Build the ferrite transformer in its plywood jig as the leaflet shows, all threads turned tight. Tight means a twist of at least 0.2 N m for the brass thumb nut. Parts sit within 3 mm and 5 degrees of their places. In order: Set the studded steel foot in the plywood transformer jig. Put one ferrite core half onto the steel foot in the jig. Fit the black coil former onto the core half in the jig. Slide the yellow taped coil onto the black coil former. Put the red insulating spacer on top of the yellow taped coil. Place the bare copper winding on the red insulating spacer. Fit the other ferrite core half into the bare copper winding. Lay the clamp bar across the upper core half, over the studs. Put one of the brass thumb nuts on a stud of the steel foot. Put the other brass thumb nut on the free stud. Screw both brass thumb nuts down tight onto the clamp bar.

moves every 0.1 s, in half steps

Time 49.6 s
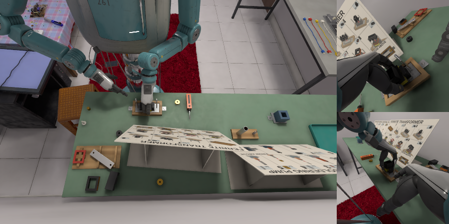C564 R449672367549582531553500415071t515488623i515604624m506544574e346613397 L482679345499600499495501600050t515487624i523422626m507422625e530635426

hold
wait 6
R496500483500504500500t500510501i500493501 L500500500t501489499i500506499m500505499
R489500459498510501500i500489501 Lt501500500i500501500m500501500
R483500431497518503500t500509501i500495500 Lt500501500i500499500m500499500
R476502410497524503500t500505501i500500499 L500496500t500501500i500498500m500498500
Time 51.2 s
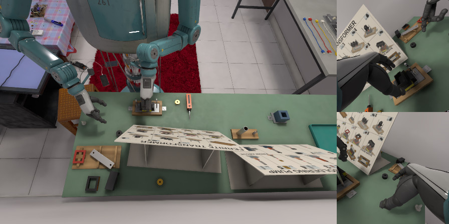C564 R433673328544590502516495401049t515503625i515591626m506544573e350616394 L483666345499600499495501600070t515496625i523411626m507411626e530635424

R447506395495522528500t499500500i500499500m500500501 L502426499501502502500
R449504394498514531500t500496499i500504499 L509432498508510509500
R451502397500508531500 L519444494513518518500
R453502396502506530500 L533478493515528527500
R456504396502506530500e541474428 L543516489514532532500
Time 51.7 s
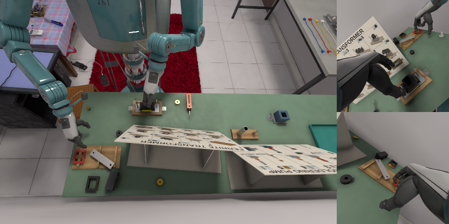C564 R419675300519598499507498400051t515501624i515592625m506544574e358613379 L487654344485599509511493599073t515497625i523410626m506410626e535634418

R458502402501504528500 L552548487511532538500
R462502412502504527500 L557566483507530542500t500499500
R470502434501504520500 L560568481504530544500
R479500454500502513500 L557562478505530543500
R489500478 L547548478504524536500
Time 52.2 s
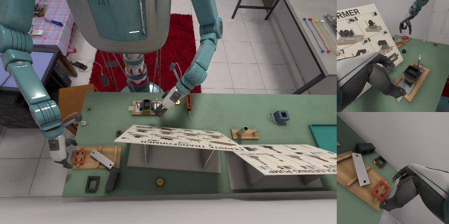C564 R410675282501600500504500400052t515501624i515592625m506544574e369608365 L500669340456587524541496591072t515497625i523410626m506410626e554626419

R496500493500500503500 L535536483502518527500
L518520493500510516500
R500500500 L506506498
hold
hold
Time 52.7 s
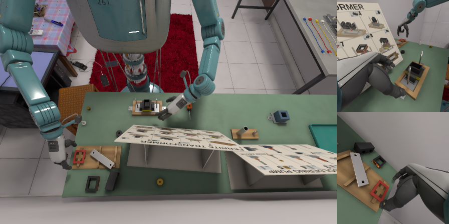C564 R410675281500600500504500400052t515501624i515592625m506544574e370607364 L503672339449582527547500588072t515497625i523410626m506410626e556625415

R497514503
R497528505
R498534504
R498530501
R498526501
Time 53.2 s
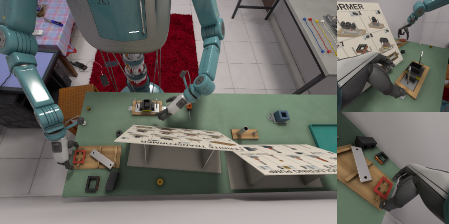C564 R410682282500600500504500400052t515501624i515592625m506544574e372609365 L503672339449582527547500588072t515497625i523410626m506410626e556625416

R500520500
R500512500
hold
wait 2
Rt500507500i500494500
hold
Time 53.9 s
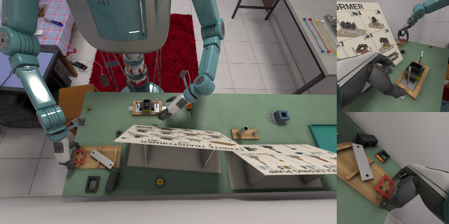C564 R410684282500600500504500400050t515502624i515591625m506544574e374610365 L503672339449582527547500588072t515497625i523410626m506410626e556625416

Rt500506500i500495500
Rt500506500i500495500
Rt500505500i500495500
Rt500505500i500495500
Rt500504500i500495500
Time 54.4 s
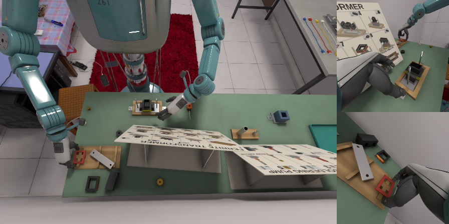C564 R410684282500600500504500400036t515512624i515582625m506544574e374610365 L503672339449582527547500588072t515497625i523410626m506410626e556625416

Rt500504500i500495500
Rt500500501i500499500
Rt500504500i500495500m500500499
Rt501509499i501492499m500500497
Rt501511499i501490499
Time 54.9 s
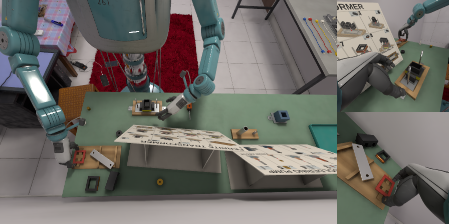C564 R410684282500600500504500400034t515513624i515580625m506544573e374610365 L503672339449582527547500588072t515497625i523410626m506410626e556625416

R500494500t501512499i501489499m500500497 L504502499500506500500
R500484500m500500497 L512502495500516500500
R500466500i500489499m500500497 L525502495502528499500
R501446502t500508499i500492499m500500497 L539500496502540499500
R517436514497500505500t499498501i499502501m500500505e472486501 L551498498500544500500
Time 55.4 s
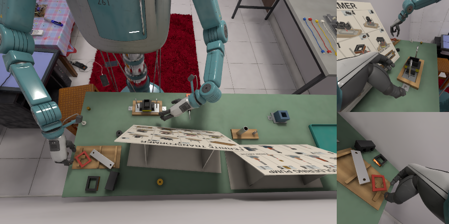C564 R410675282500600500504500400013t516527623i516566624m506544568e370609365 L509672339457582538566499575072t515497625i523410626m506410626e557623408

R543436535492502515500t499500501i500499501e483496504 L557496502498546501500
R552454542489502518500t499501501i499499501e498506507 L545498501500536500500
R532478528t500504500i500496500 L523498499
Rt500505500i500495500
Rt500505500i500495500 L498500501
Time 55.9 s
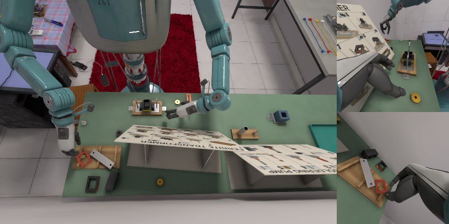C564 R417668288491599494504494400011t516528624i515565625m506543574e368609367 L517672339465582546580500561072t515497625i523410626m506410626e558619398

Ri500495500 L498500501500500500500
Rt499504500i500495500
Rt500504500i501495500 L500500500
Rt500504500i501495500
Rt500505500i501495500
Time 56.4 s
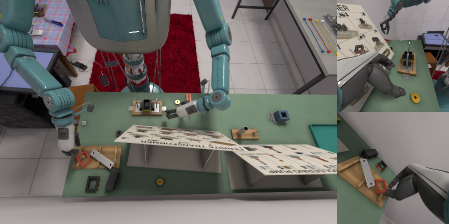C564 R417668288491599494504494400000t515535624i516557626m506544574e368609366 L517672339465582546580500561072t515497625i523410626m506410626e558619399

Rt500505500i500495500
Rt500505500i500495500
R499502498500498500500t500495500i499506500
R499506493501490502500t500488500i499513500
R498510488505482503500t500483500i499519500
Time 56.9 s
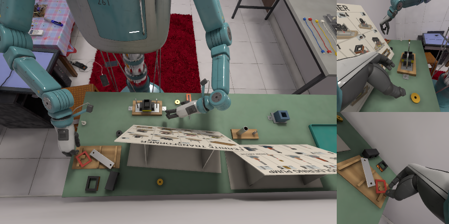C564 R417669288490599495509495400007t515531625i516562626m506544574e368608366 L517672339465582546580500561072t515497625i523410626m506410626e558619399

R500510487505478503500t500482500i499519500
R498510486505476503500t500482500i500519500
R498512486505476503500t500482500i500518500
R500512484505476503500t500483500i500516500
R500512484505476503500i500510499
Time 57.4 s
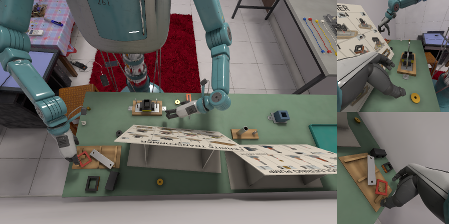C564 R417672284488599498530501405048t515504625i515590626m506544574e370605363 L517672339465582546580500561072t515497625i523410626m506410626e558619399

R500512487505478503500
R500512487505478503500
R500514487505476503500
R498512486505476503500
R500512487507476505500
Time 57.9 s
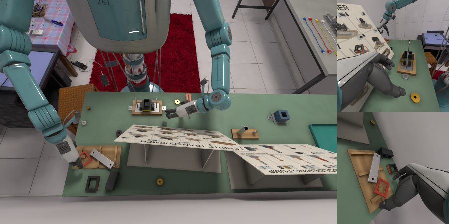C564 R416675281485599500549507413053t515500625i515593625m506544574e374602359 L517672339465582546580500561072t515497625i523410626m506410626e558619399

R500510484504478505500
R498512486504478505500
R497512487505480503500
R499508490504484502500
R502504496501490502500
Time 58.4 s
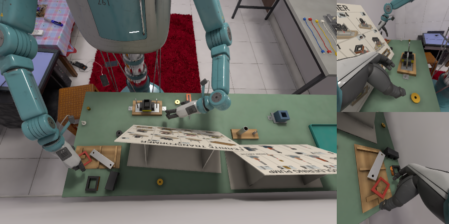C564 R416678277482598501563512423053t515500625i515593625m506544574e381600355 L517672339465582546580500561072t515497625i523410626m506410626e558619399

hold
R500500500500500500500
hold
hold
R501514502t500503500i500495500
R501528502
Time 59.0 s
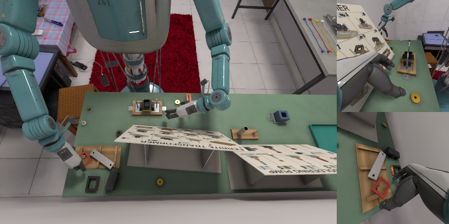C564 R416680278482598501564512424050t515502625i515590625m506544574e383601355 L517672339465582546580500561072t515497625i523410626m506410626e558619399

R500532500502500499500t500504500
R500524500t500503500
R500514500t500502500i500496500
Rt500506500i500492500m500500497
Rt500499500i500499500m500499500
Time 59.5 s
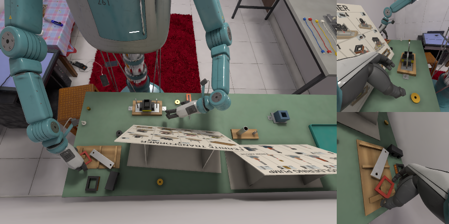C564 R416684277482598501564512424042t515507625i515584625m506544573e388602355 L517672339465582546580500561072t515497625i523410626m506410626e558619399

Rt500500499i500503501m500500501
Ri500505500
Ri500504500
R498502501
Rt500500501
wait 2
Ri501499500
Rt500502500i501497500m500500499
Rt500506500i500493500m500500497
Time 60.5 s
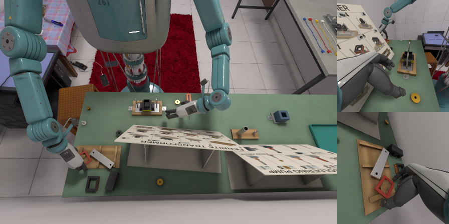C564 R416684278482598501564512424045t515506625i515589625m506544574e388602355 L517672339465582546580500561072t515497625i523410626m506410626e558619399

Rt500511499i500489500
Rt500511499i500489500m500500497
Rt500510499i501491500m500500497
Rm500500497
R498504501m500500497
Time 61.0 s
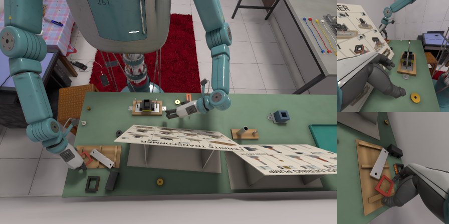C564 R416684277482598501563513424035t515513624i515582625m506544569e388602355 L517672339465582546580500561072t515497625i523410626m506410626e558619399

Rm500500497
Rm500500497
R498500501m500500497
R498494501499502498500
R497488503498504494500t500510499i501488499m500501497
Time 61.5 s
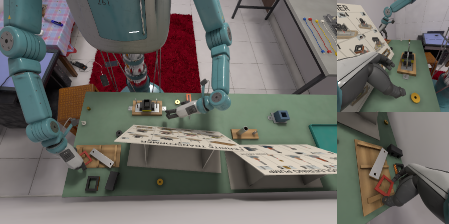C564 R416683277482598501563512423033t515514624i515581626m506544565e387602355 L517672339465582546580500561072t515497625i523410626m506410626e558619399

R496486501497508487500t501511499
R496486501496510483500
R496486501496512483500
R496488501494512484500
R496490501495510485500e469500510
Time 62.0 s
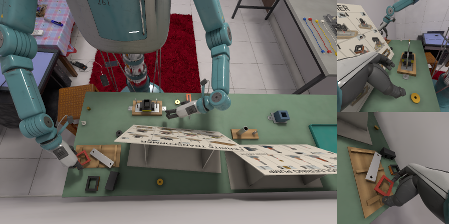C564 R415680278495600499557501418033t515514624i515580626m506545563e377604359 L517672339465582546580500561072t515497625i523410626m506410626e558619399

R497492503497508490500
hold
R500500500
hold
hold
